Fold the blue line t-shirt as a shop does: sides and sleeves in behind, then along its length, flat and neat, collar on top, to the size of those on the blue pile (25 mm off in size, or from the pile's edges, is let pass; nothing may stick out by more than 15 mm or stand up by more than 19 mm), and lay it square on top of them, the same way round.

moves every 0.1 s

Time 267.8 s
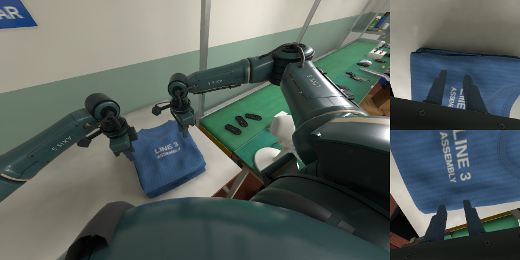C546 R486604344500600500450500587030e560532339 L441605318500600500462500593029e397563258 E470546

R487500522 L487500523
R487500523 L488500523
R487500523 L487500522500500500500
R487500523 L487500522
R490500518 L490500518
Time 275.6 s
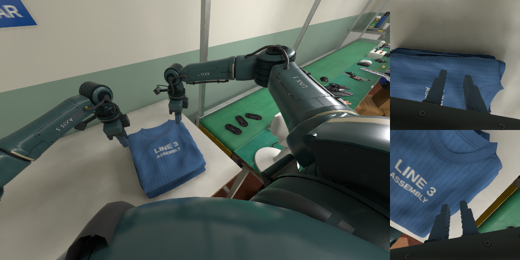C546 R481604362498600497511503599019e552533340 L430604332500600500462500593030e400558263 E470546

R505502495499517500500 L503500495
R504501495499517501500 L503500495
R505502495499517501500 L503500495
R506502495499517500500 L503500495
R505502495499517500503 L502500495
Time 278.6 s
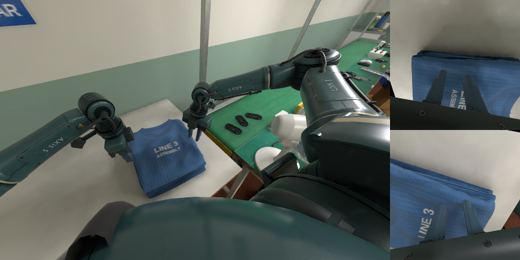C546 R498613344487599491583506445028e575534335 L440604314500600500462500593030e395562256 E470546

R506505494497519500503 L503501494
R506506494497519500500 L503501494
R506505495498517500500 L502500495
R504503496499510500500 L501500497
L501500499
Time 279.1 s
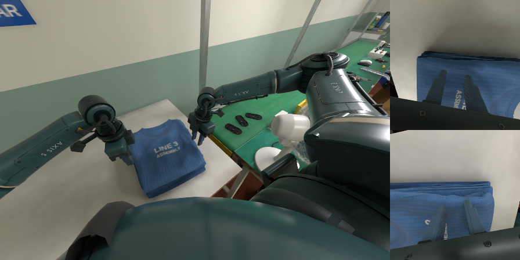C546 R501616342485598492563503423031e579535333 L441604312500600500462500593030e394563255 E470546

hold
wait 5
R500499500
hold
hold
hold
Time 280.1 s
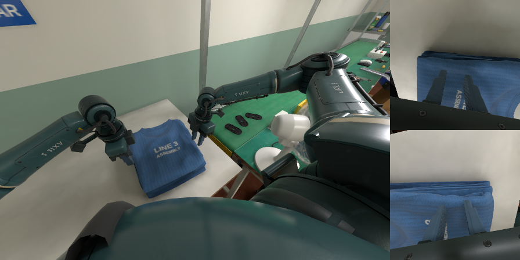C546 R501615341485598492563503423031e579535333 L442604312500600500462500593030e394563255 E470546

R501500507497502503500
R503500514495503506500
R504501517495503508500
R503501515495503508500
R502501515494503507500
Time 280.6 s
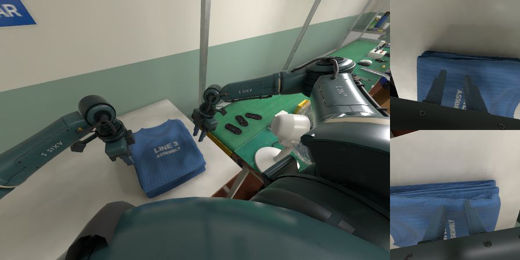C546 R502616348474595485559504420031e583537332 L442604312500600500462500593030e394563255 E470546

R501501514494503507500
R501502513495504508500
R501503512495504508500
R500504511494503507500
R499506511495502506500
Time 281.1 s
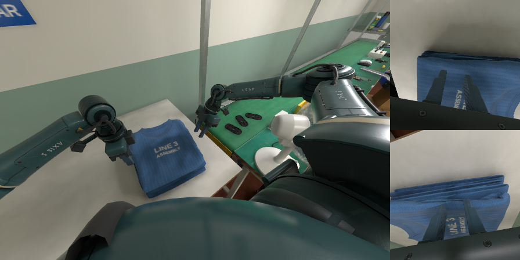C546 R503617355460589477554502416031e585541331 L442604312500600500462500593030e394563255 E470546

R498508511496502506500
R498510510495502506500
R497513509495502506500
R497513508496502506500
R498509505498501504500
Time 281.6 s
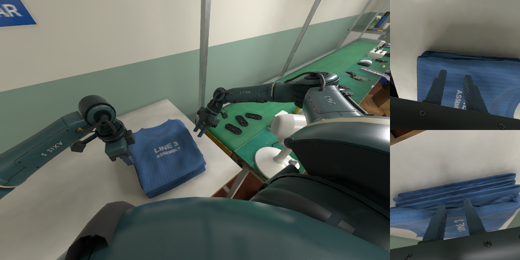C546 R501623360450582471550501414031e582546332 L442604312500600500462500593030e394563255 E470546

hold
hold
hold
R501495497501500497500 L492501515503498500494
R502490494502500495500 L483503529505497500488
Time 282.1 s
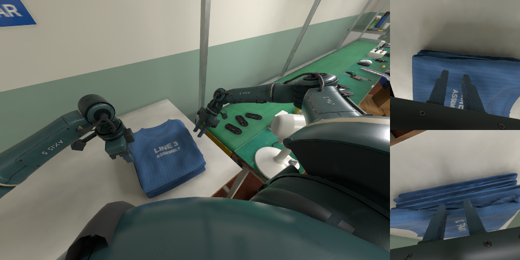C546 R501622359451582472550500414031e582546332 L439604316500600503461498592020e394563255 E470546

R502488492503500494500 L480504535507496499500
R501490492503500494500e505486498 L481504534507496499494
R501491491503500494500 L482505533507497499500
R501491492503500495500 L482506533507497499496
R501493491503500495500 L483507531507496499500
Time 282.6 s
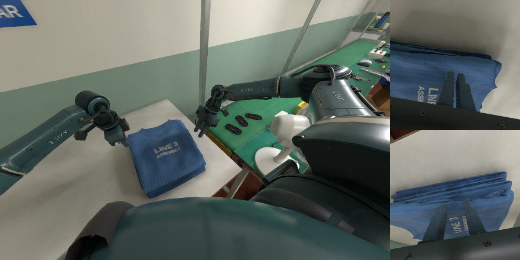C546 R502617355460589477550501413031e584541331 L429608334502599514455488588006e396562258 E470546

R501495491503500494500 L484506530508496499494
R501497490503500494500 L485507529508496499500
R500497491503500495500 L485508527507497500500
R500499490503500494500 L485509526506498501500
R500501488503500494500 L486510526505499501500
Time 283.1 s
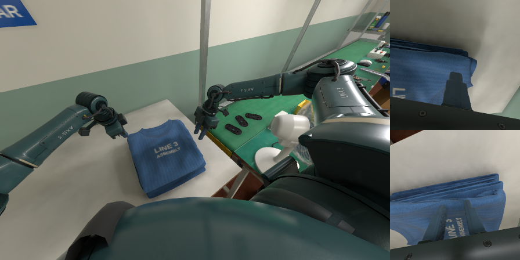C546 R503616350470594483550500413031e584538331 L421612348501597526450478584000e400562261 E470546

R500501486503500494500 L485511526504500502500
R500501485503500494500 L486512526503500502500
R499502486503500495500 L487514525503500502500
R499502486503500495500 L487515523504499502500
R499502487503499494500 L489514521504499502500
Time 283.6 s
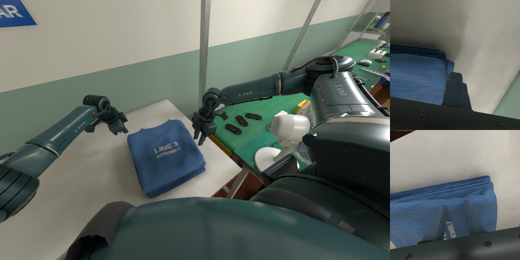C546 R502617342480597488550500413031e582536332 L413619362497595532450471582000e410561269 E470546

R499502488503500494500 L491514518504500502500
R500503492503500494500e492495504 L493513513504500502500
R500503495503500495500e492495504 L495512508503500502500
R500505497502500497500e493499503 L498512504
R500508497e496502502 L500511502
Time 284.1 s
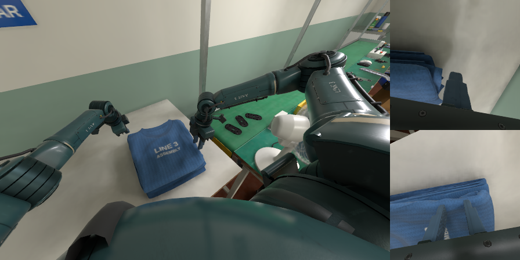C546 R502619339488599493550500414031e578534334 L410626367495593536451466581000e419561273 E470546

R501512498e498505501 L500512500
R500512499e496503502 L501511499
R500512499e496504502 L501509499
R500511500500500500497 L501505499
R500510500 L502505498
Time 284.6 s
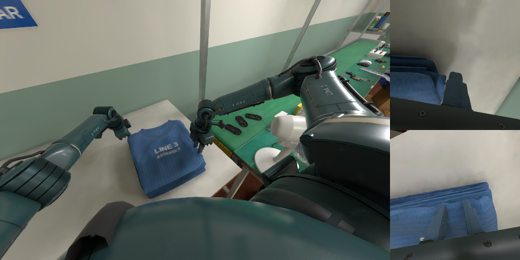C546 R503626338488599493550500414028e576537335 L411631366495593536451466581000e422563274 E470546

R500507500 L501502497
R500506500 L502501495
R500505500 L503501494
R500505500 L504501494
R500505500500500500503 L503501495
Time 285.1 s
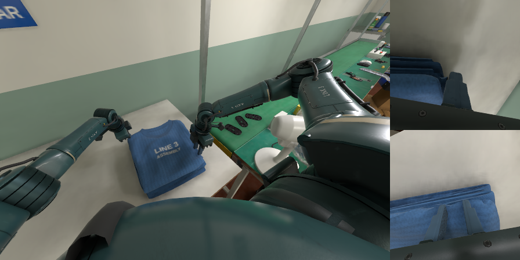C546 R503629338488599493550500414028e576539335 L412631364495593536451466580000e416566270 E470546

L503501496
R500502500 L503501496500500500500
R500502500500500500497 L503501497
hold
hold
hold
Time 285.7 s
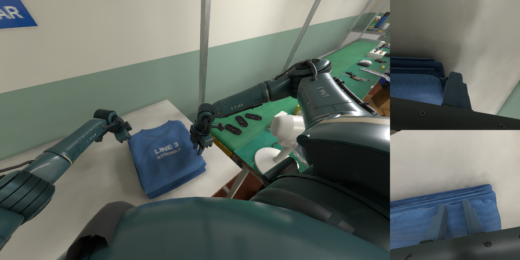C546 R502630338488599493550500414028e575539335 L413632363494593537451466580000e414567269 E470546

hold
hold
R500500500500500500503
hold
R500500500500500500497
hold
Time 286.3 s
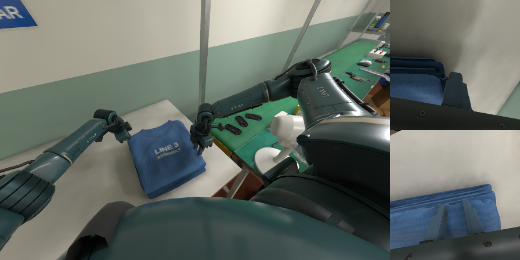C546 R503630338488599493550500414027e575539335 L413632363494593536451466580000e414567269 E470546

hold
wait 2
R500491500 L499500505
R500482501500500500503 L496499508
R500481502 L495497509
R500484502500500500497 L495495507
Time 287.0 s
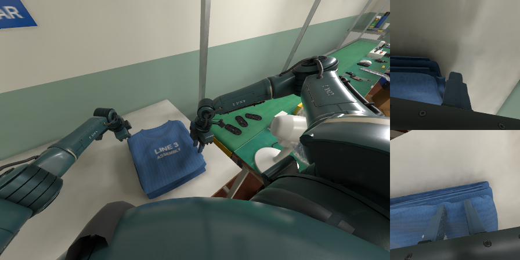C546 R502624338488599493550500414030e577537334 L411631365495593536451466580000e418565272 E470546

R497487507 L497491504
R493489513 L498487502
R489491518 L499482501
R488495522 L500479501
R488500523 L501476497498500499500
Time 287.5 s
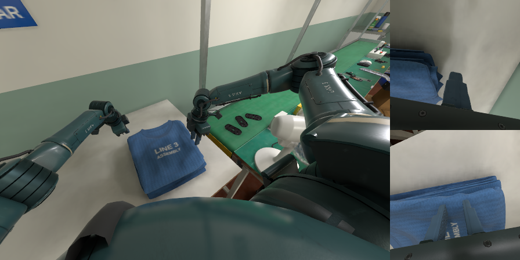C546 R498618346488599493550500414027e574536336 L411623366495593536451466580000e416561272 E470546

R488504522500500500503e481499506 L503475495497500498500
R490507519e484500505 L504476492496500498500
R492508515 L506480490495501498500
R496510509 L507483489495500499500
R498511504 L509489488494500500500
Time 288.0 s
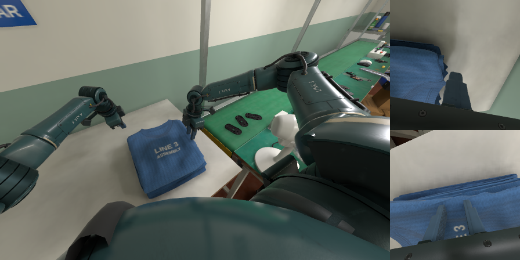C546 R494621355488599493550500414030e566536338 L413611362497596529450473583000e411557271 E470546

R499511501 L510492487494500501500
R500512500 L511493486493500502500
R500512500500500500497 L512494486493500502500
R500511501 L512494488494500501500
R500508501 L508497490494499501500
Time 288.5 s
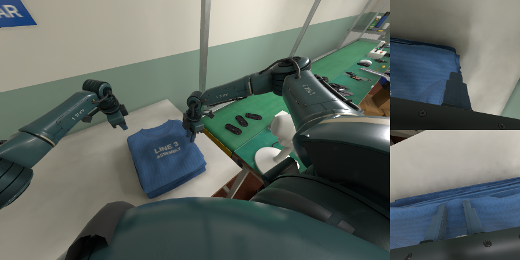C546 R493627355488599493550500414027e564539339 L419607355495598518451482585000e410555271 E470546

R500505500 L505498493494499502500
L503499496496500501500
R501503500
R501503500500500500503
hold
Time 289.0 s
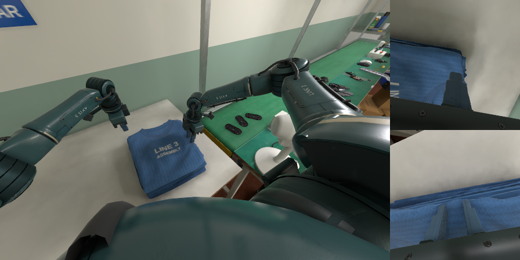C546 R493628356487599493550501414030e564540339 L421607353493599512450486586000e412554272 E470546

hold
R500502499500500499497
hold
hold
R501503500
hold
